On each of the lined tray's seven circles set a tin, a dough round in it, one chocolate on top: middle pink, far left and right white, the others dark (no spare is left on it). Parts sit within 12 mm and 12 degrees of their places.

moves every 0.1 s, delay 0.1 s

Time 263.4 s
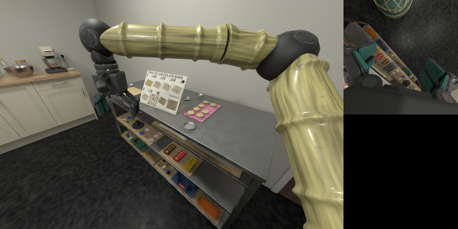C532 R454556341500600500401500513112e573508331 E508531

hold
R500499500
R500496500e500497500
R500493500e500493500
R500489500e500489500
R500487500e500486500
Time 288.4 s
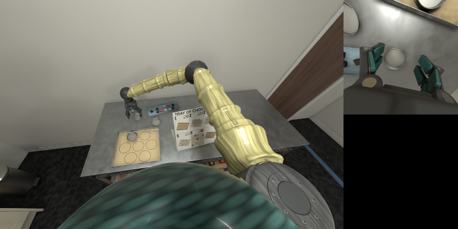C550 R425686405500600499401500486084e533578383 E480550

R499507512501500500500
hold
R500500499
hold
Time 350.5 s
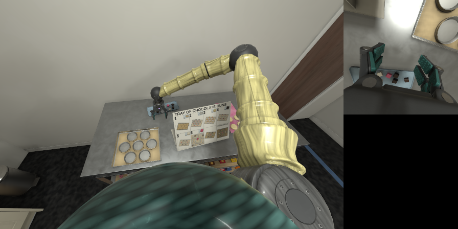C550 R482679396500600500401500485084e584559379 E480550

R562500522
R562499519
R564499517
R563500517
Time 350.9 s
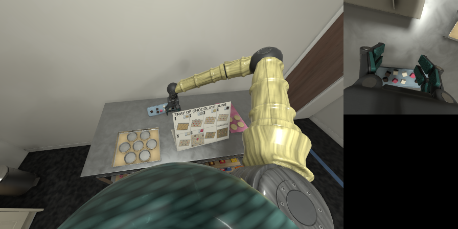C550 R508679407500600500401500485084e606559372 E480550

R563500517e545506475
R562499517
R563499517
R562499517
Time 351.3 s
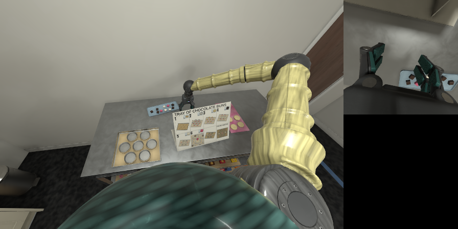C550 R536679414500600500401500485084e626561361 E480550

R563500517
R562499517500499499500
R563499517e528510475
R563500517e525509476
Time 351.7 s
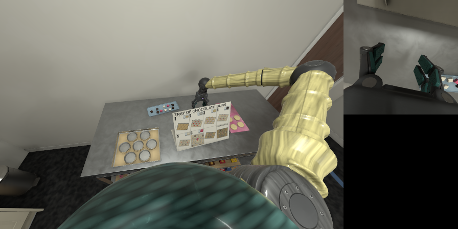C550 R564679422500600500401500485084e640563349 E480550

R564500517e522508478
R563499518
R563499516
R563500514
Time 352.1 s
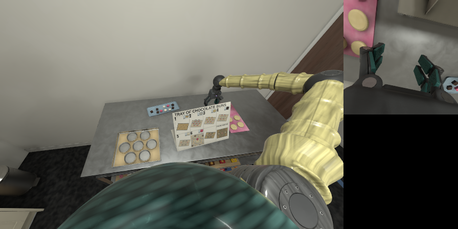C550 R591679429500600500401500484084e650567340 E480550

R563498511
R558502500
R543511480
R527519468
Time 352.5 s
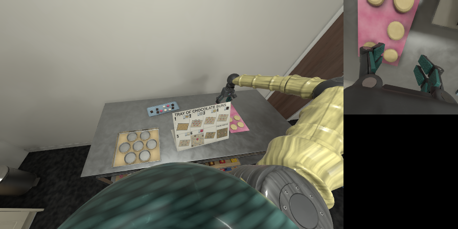C550 R619680433500600499401500484084e656570332 E480550

R512522474
R502520486
R497510495
R496501497
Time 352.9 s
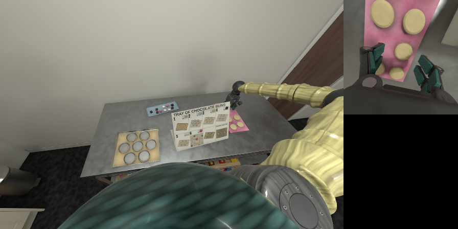C550 R624689423500600500401500485084e659573323 E480550

hold
hold
hold
hold
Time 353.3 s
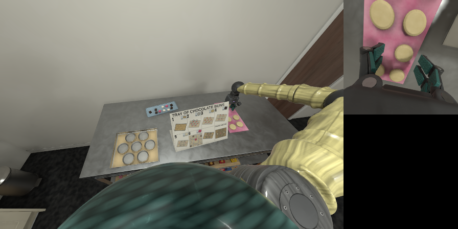C551 R621690421500600500401500485084e656573321 E480550

R494498498
R494498497
R494498497
R495499497
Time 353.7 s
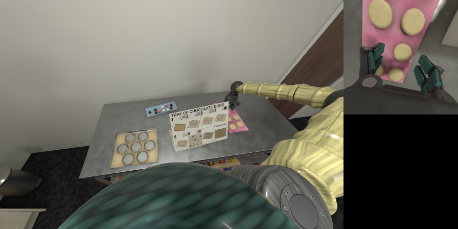C551 R619690420500600500401500485084e655573320 E480550

hold
hold
hold
R500513499500500501482
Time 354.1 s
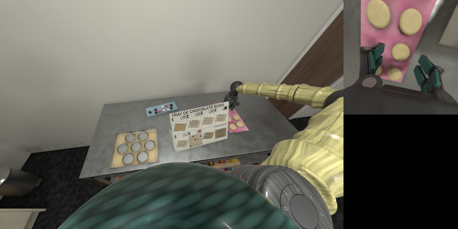C551 R618689420501600500401501485084e656573320 E480550

R501524498
R501525498
R500520498
R501511499
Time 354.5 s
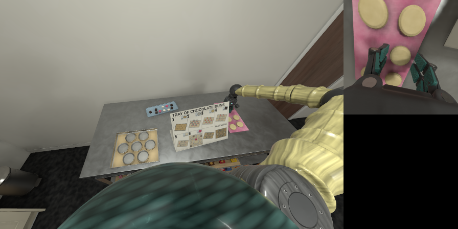C551 R620697420500600500401500484066e655574324 E480550

hold
hold
hold
hold
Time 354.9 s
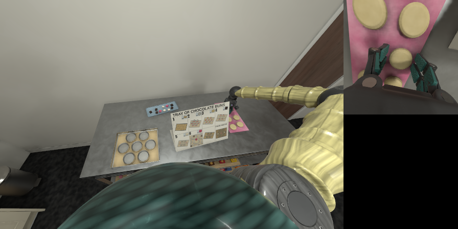C551 R621699420500600500401500485066e656574326 E480550

hold
R500501499
R502502499
R503502500
